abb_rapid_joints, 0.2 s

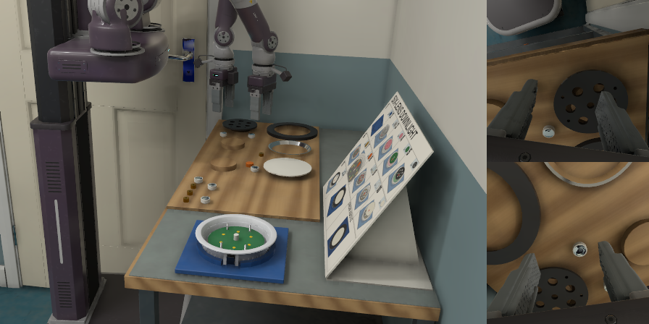R joints -39 54 28 62 0 36 -110, 434 113 90, 0 0 -100, -50 -87 0, 66. L joints -2 32 36 118 0 -7 -27, 312 180 92, 1 0 -100, 49 87 0, 66. Torso joints 807. Base. Camera 360 -1520 553, 1 93 -36, 100 0 4
T_ROB_R: MoveAbsJ [-39.2,53.9,27.6,62.1,-0.5,36.3,-110.3], vmax, fine, tool0;
T_ROB_R: g_MoveTo 66.1;
T_ROB_L: MoveAbsJ [-2.1,32.4,36.2,117.9,-0.1,-7.0,-27.0], vmax, fine, tool0;
T_ROB_L: g_MoveTo 66.2;
Set_torso [806.5];
Set_base [0.0,0.0,0.0];

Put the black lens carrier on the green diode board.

T_ROB_R: MoveAbsJ [-43.1,60.3,23.6,55.3,0.2,40.4,-108.0], vmax, fine, tool0;
T_ROB_L: MoveAbsJ [6.4,33.9,36.1,117.8,3.3,-8.3,-38.9], vmax, fine, tool0;
Set_base [0.0,0.2,0.0];
